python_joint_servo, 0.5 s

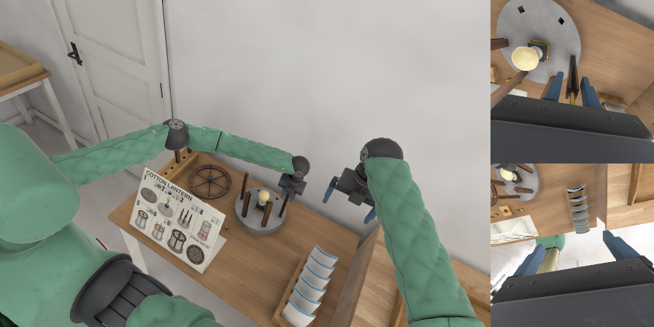R joints 3 113 10 115 116 -91 27, 569 -552 1350, 0 0 -100, 0 -100 0, 110. L joints 85 -12 -101 55 -89 79 71, 822 -353 958, 0 0 -100, 7 -100 0, 34. Torso joints 768. Base. Camera 2 -463 1981, 63 26 -73, 49 -86 11
right.servo_j([0.047, 1.977, 0.177, 2.005, 2.025, -1.590, 0.466])
right.gripper.move(0.110)
left.servo_j([1.484, -0.214, -1.754, 0.952, -1.547, 1.380, 1.241])
left.gripper.move(0.034)
torso.move(0.768)
base.move(0.000, 0.000, 0.000)

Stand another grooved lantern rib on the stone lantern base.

right.servo_j([0.118, 1.921, 0.107, 2.049, 1.979, -1.603, 0.484])
right.gripper.move(0.070)
left.servo_j([1.512, -0.205, -1.740, 0.976, -1.536, 1.401, 1.253])
left.gripper.move(0.036)
